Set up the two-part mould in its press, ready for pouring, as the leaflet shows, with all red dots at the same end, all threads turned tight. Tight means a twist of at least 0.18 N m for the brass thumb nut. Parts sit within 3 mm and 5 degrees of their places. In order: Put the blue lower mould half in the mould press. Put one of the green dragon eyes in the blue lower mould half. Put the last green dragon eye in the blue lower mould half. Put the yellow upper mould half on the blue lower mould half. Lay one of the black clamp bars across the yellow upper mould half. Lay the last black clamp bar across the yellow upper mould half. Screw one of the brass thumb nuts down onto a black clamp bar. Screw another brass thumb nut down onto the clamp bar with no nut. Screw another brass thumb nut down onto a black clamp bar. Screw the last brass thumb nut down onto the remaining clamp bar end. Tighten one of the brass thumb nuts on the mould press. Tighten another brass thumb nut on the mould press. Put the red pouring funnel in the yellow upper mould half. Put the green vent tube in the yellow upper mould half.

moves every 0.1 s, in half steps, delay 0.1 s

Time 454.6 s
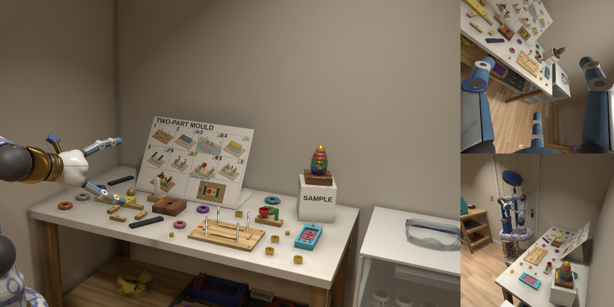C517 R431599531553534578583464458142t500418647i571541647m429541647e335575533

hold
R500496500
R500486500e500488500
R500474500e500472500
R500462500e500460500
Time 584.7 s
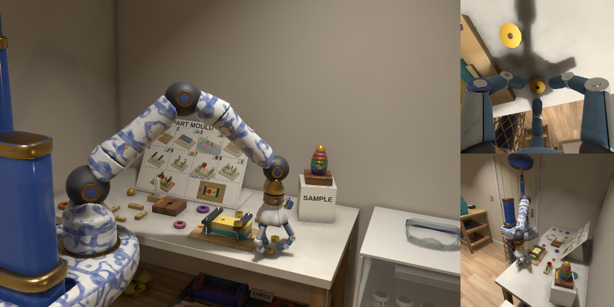C517 R537672581499600502535502407040t500471632i525514633m476514632e473561577

R500506500
hold
hold
Rt500504500i497498500m502499500
Rt500506500i496497500m504498500
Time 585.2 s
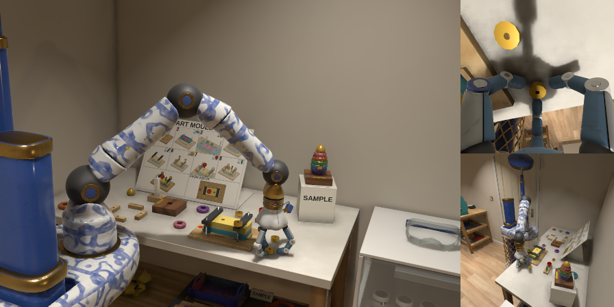C517 R537674581499600502535502406040t500472632i525514633m476514632e473562577

Ri495497500m504498500
Rt500504500i495497500m504498500
Ri495498500m504498500
Rt500502500i495498500m504498500
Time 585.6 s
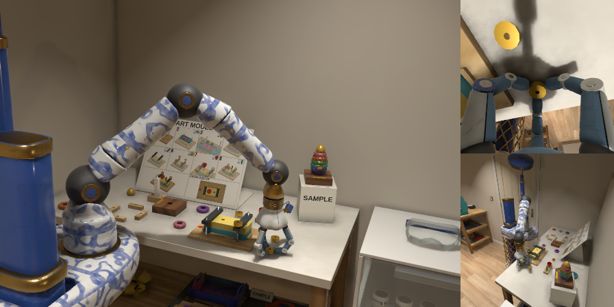C517 R537674581499600502535502406028t500478633i519511633m480512632e473562577

Rt500503500i495497500m504498500
Rt500503500i498498500m504497500
Rt500499500i499499499m501499500
Rt500501498i496498496m504498497
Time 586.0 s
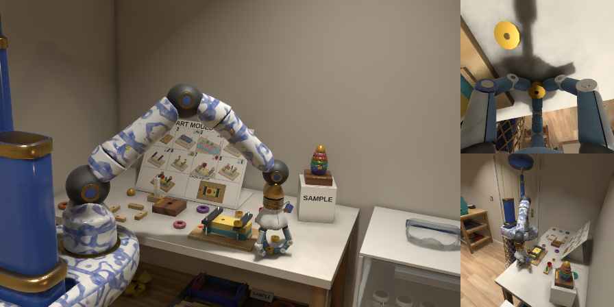C517 R537674581499600502535502406023t500480633i516509634m483510633e473562577

Rt500504497i493496495m506497496
Rm506497496
hold
Ri494497497
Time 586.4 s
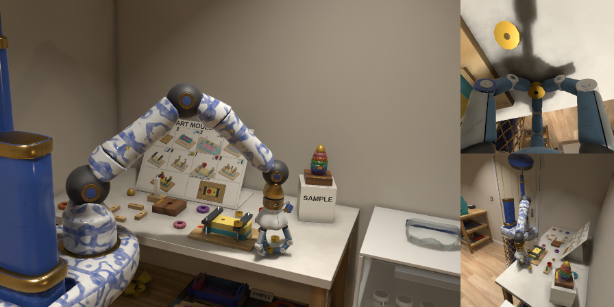C517 R537674581499600502535502406022t500480632i515509632m483509632e473562577

R500500500
hold
hold
R500486500
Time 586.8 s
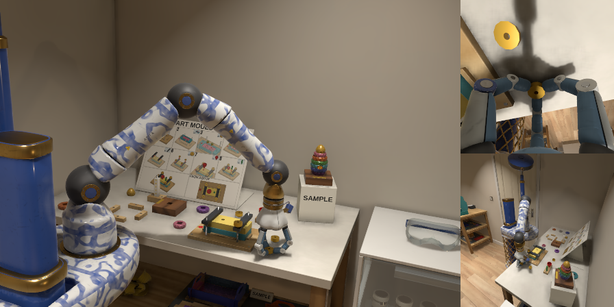C517 R537674581499600502535502406022t500480632i515509632m483509632e473562577

R498468500
R494440499501500494500
R485420499502500483500
R463422499509500461500
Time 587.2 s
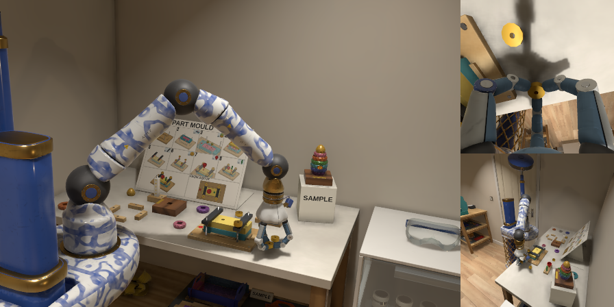C517 R536665581503600502536501407022t500480632i515509632m483509632e466554575

R436438497514500441500
R407454500515500443500
R396466505510494456500
R414482511494466475500
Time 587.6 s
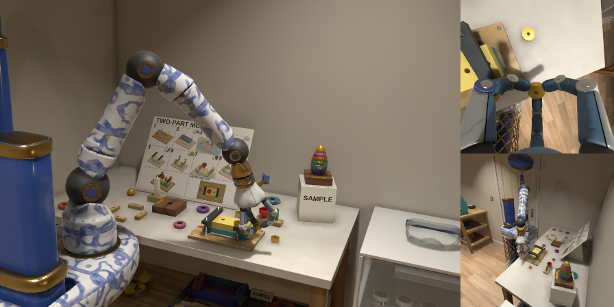C517 R519652582542590511536495407022t500480632i515509632m483509632e439537565

R439492513474436486500
R460498512461416491500
R468498512458410490500
R474498510456408488500
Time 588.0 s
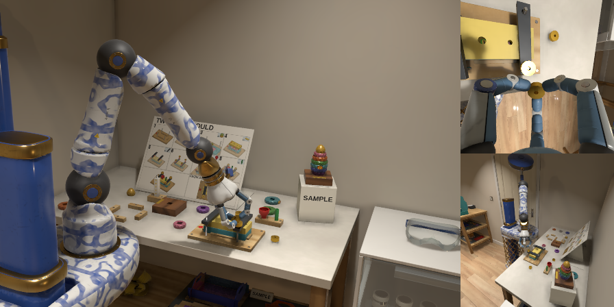C517 R510651584544589514572474436022t500480632i515509632m483509632e431534561

R478496511456408488500
R478498511456408488500
R480498511458408490500
R481498513459408491500
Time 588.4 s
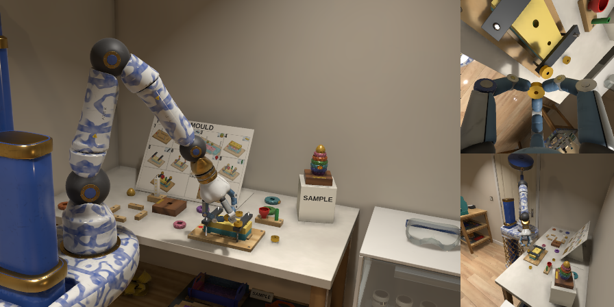C517 R505650586543589515589456505022t500480632i515509632m483509632e428533559

R482498512457408494500
R482498512458406498500
R483498514459406500500
R483498516461404501500
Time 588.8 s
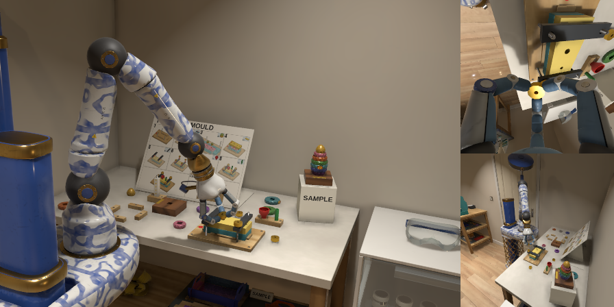C517 R501650589536592515560465572022t500480632i515509632m483509632e427533559

R483498516462404503500
R485498516465404507500
R485500516467402508500
R485500516471402509500
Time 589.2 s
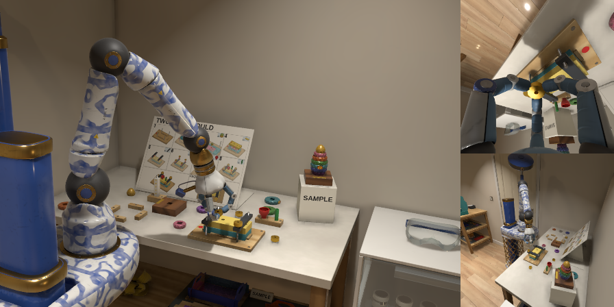C517 R497650592524596510497490599022t500480632i515509632m483509632e430534560

R483500516476402510500
R482500519478400511500
R482500521480400511500e529506499
R482502521484402510500e528508497
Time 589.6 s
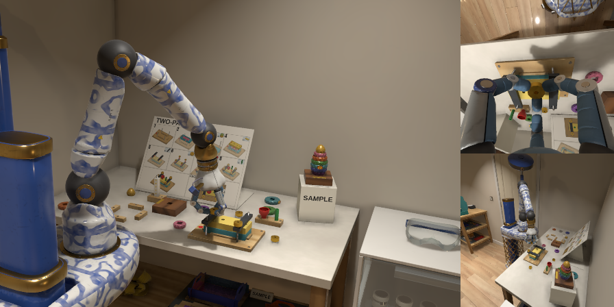C517 R493650596511599506432504573022t500480632i515509632m483509632e435535560

R482504521488406509500i495497498m506497496
R482508521491420506500
R484510518495436505500
R490512511497458503500
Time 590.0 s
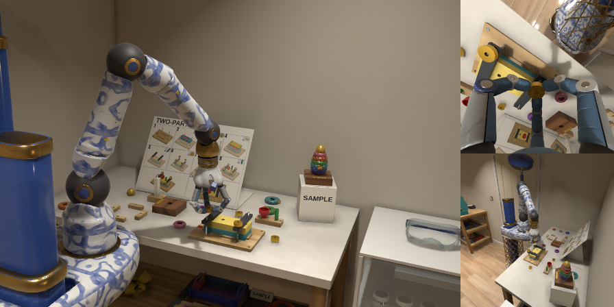C517 R489651600503600501402503518022t500480632i516509633m484509632e440537560

R497512503498478500500
R498508500500492500500t500503498i495498497m505498497
Rt500502499i496498498m504498499
R500500500
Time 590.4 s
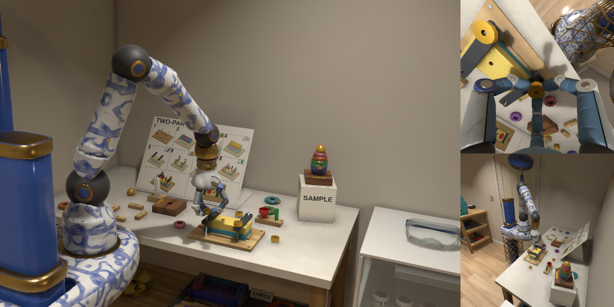C517 R488653601502600501400502503022t500480632i516509633m484509632e441537561

Rm504498498
hold
hold
R500500500
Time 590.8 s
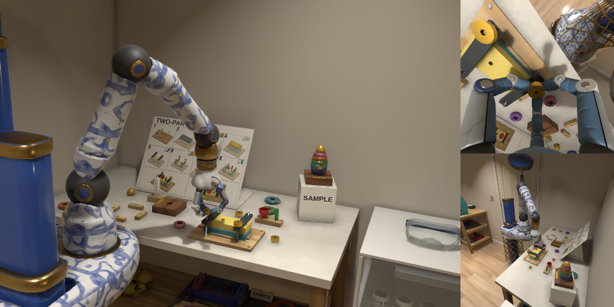C517 R488653601502600501400502503022t500480632i516509633m483509632e441537561

R500502502501500504500
R500506502
R500510500
R498512500
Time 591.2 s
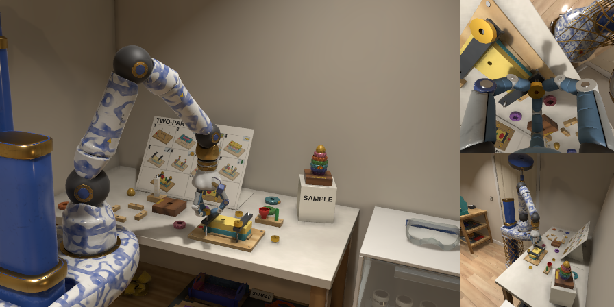C517 R488654601500600501400500503022t500480632i516509633m483509632e443538561

R500512500
R500512500
R500510500
Ri495498497
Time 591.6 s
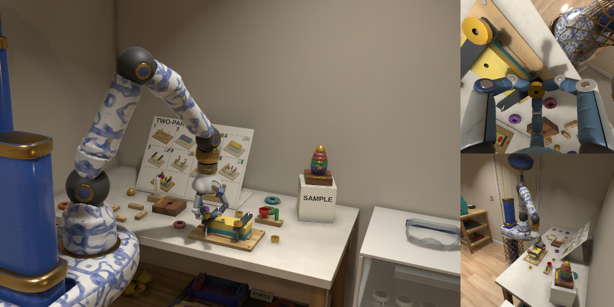C517 R488657601500600501400500503022t500479632i516509633m484509632e445539561

Rt500503498
hold
hold
R500500502500546500500i495497497
R502500501498594500500
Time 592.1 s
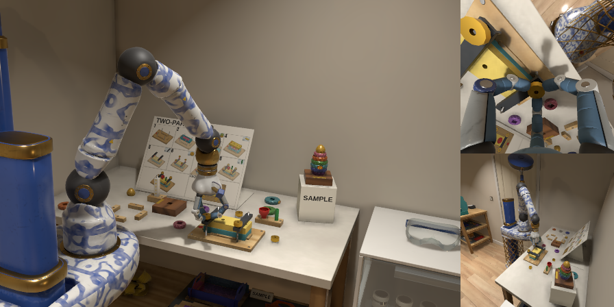C517 R488657601500600501401500515022t500480632i516508633m484510632e445539562

R502500501498614500500m505497497
R502500501498616500500i494498497
R502500500500618500500
R502500500500618500500
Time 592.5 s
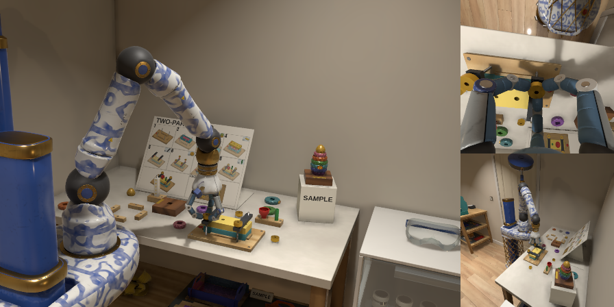C517 R488657601500600500455500589022t500480632i516508633m484510632e443538565

R500500500500616500500
R500500500500616500500m504496497
R500500500500616500500
R500500498500616500500
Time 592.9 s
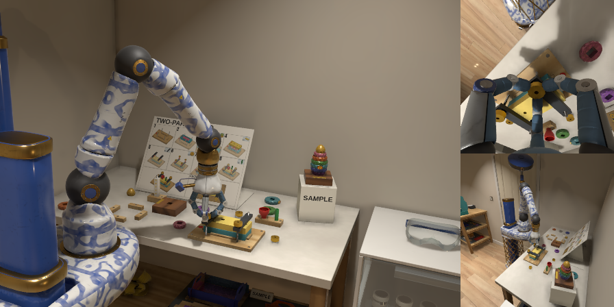C517 R489657601500600500527500596022t500480632i516509633m484509632e441538568

R500500498500616500500
R500500498500616500500
R500500498500616500500t500503499i494497496
R500500498500618500500m505496497
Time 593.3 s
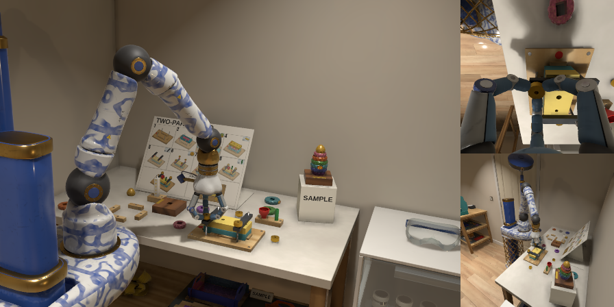C517 R489657601500600500590500544022t500480632i516509633m484509632e440538571

R498500499500618500500e498500507
R498500499500616500500
R498500499500616500500
R498500500500616500500
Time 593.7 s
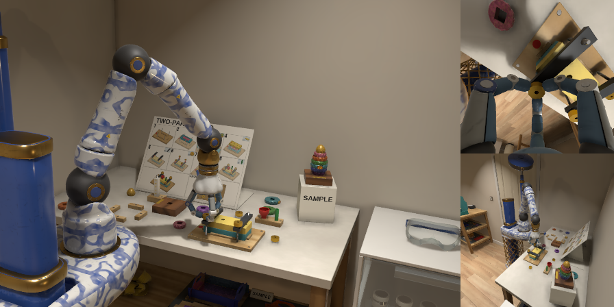C517 R489658601500600500592501461022t500480632i516509632m484509632e439538573

R498500500500616500500
R498500500500616500500
R498500500500616500500
R498500500500616500500
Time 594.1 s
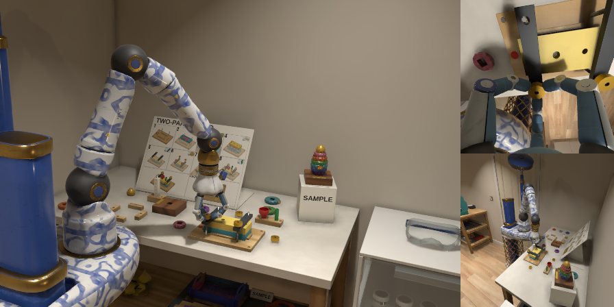C517 R489658601499600501521501402022t500480632i516509632m484509632e437538576

R498500500500618500500
R499500502498618500500
R499500502498616500500
R499500502500608498500e492502510
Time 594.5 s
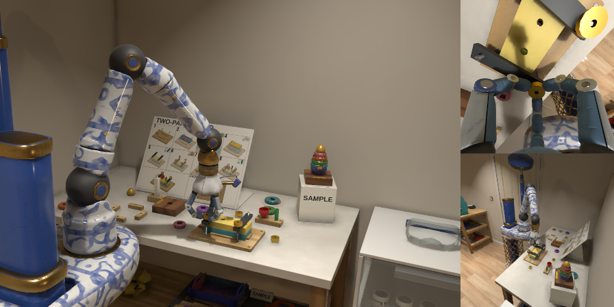C517 R488658601499600501449500414022t500480632i516509632m484509632e435539579

R499500502500568498500
R500500502500526500500
R500500502
hold
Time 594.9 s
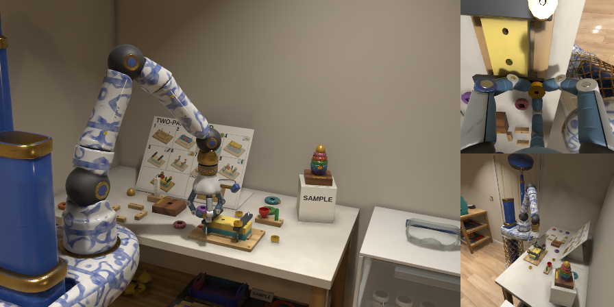C517 R488658601499600501425500434022t500480632i516509632m484509632e435539580

Rt500502499i495498498m503497498
R500500502500496500500t500501499i498499499m501499499
R500500502500492500500t500499500i501500500m499500500
R500500502500472500500t500499500i501501500m499501500
R500500502500446500500t500498500i501501500m498501500
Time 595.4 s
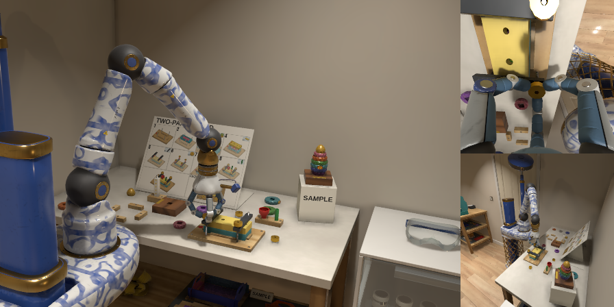C517 R488658601499600501428500431024t500479632i517509633m483510632e435539579

R500500500500414500500t500497500i502501500m498501500
R500500500500392500500t500497500i503501499m497502500
R500500500500380500500i503501499
R500500500500378500500m498501500
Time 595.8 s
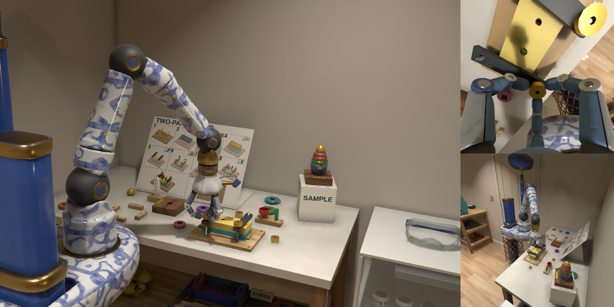C517 R488658601499600501485501401030t500476632i520511633m480511632e436538577

R500500500500378500500i502501500
R500500500500380500500i501501500
R500498500500380502500
R500498498500378502500
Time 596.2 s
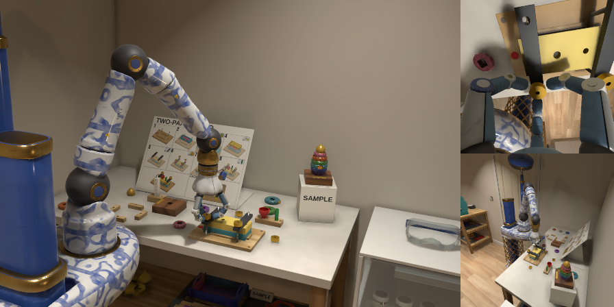C517 R488658601500600500567500426033t500476632i522512632m479512632e438538574

R500500500500378500500
R500500500500378500500
R500500500500380502500
R500500500500380502500
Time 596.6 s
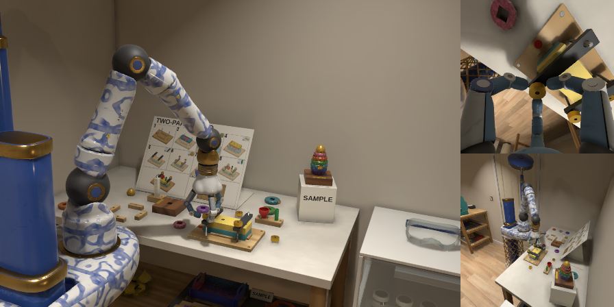C517 R488658601500600500600500506033t500476632i522512632m479512632e440538572

R500500500500378500500
R500500500500378500500
R500500500500378500500
R500500500500378502500
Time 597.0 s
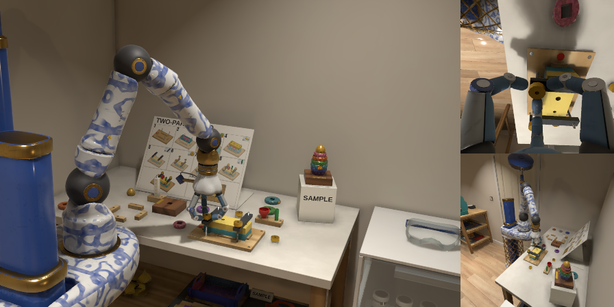C517 R489658601500600500559500581033t500476632i522512632m479512632e441538569

R500500500500378502500
R500500500500380500500
R500498500500380500500
R500498500500380500500e511502479
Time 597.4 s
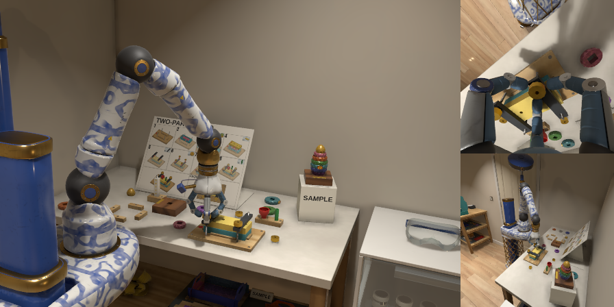C517 R488658601500600500464500593033t500476632i522512632m479512632e443538567

R500500500500378500500
R500500500500378500500
R500500500500378500500
R500500500500378500500
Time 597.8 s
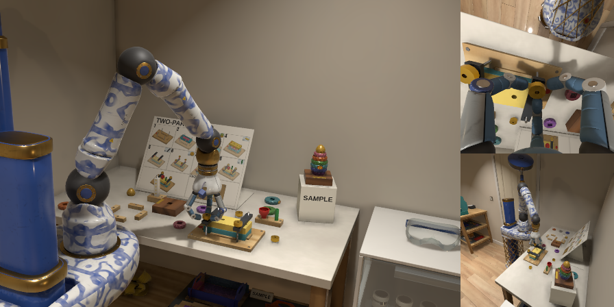C517 R489657601501600500408501540033t500476632i522512632m479512632e445539562

R500500500500380502500
R500500500500388502500
R502500500500428500500
hold
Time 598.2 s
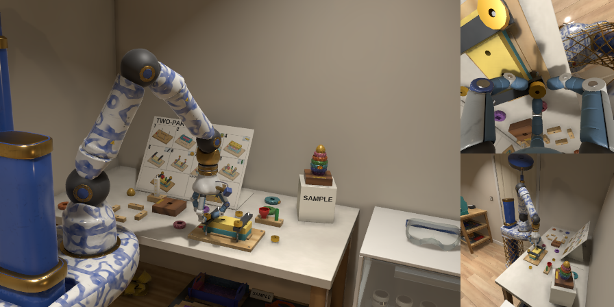C517 R489658601500600500408500460033t500476632i522512632m479512632e447539559

hold
hold
Rt500503500i498499500m502499500
R498500500500504500500t500505500i496498500m504498500
R498500500500506500500i496498500
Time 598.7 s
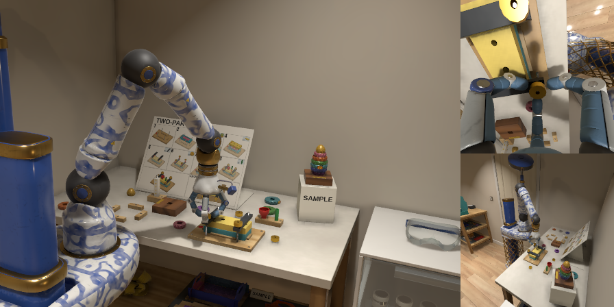C517 R489658601500600500410500456031t500477632i521512632m480512632e447539559

R500498500500516500500t500503500i496498500m503498500
R500498498500554500500t500500499i498499499m502499499
R500500498500594500500t500502498i495497496m505497497
R500500500500612500500t500503498i494497496m506496496
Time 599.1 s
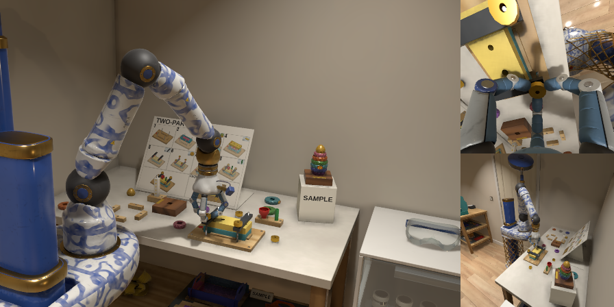C517 R488658601500600500402500482024t500479632i518510632m483510632e446539561

R500500500500616500500t500505497i494497496m506496496
R500500500500616500500t500505497i493496496m506495495
R500498500500616500500t500506497m508495495
R500498500500618500500t500507497i492495495m509494494
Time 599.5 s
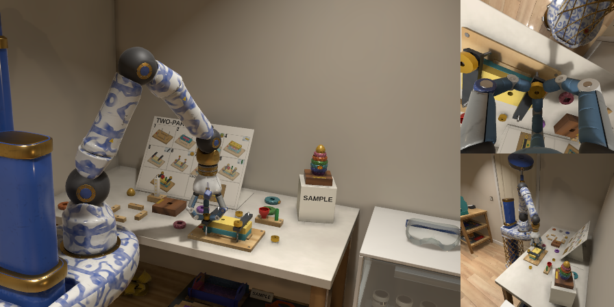C517 R488658601500600500428500570021t500480631i516509631m484509631e444539565

R500498500500616500500
R500498500498616500500m508494494
R500498500498616500500t500506497
R500498500500618500500t500505497i493496496m507494495
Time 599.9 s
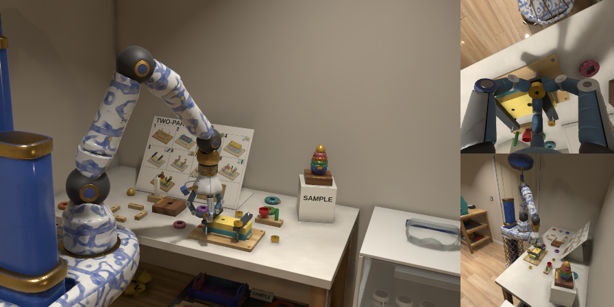C517 R489658601499600500495500600021t500481631i516509631m484509631e442538568

R500498500500618498500i494496496
R500498498500616498500m506495495
R498498500500616500500m506495496
R498498500500618500500i494497497
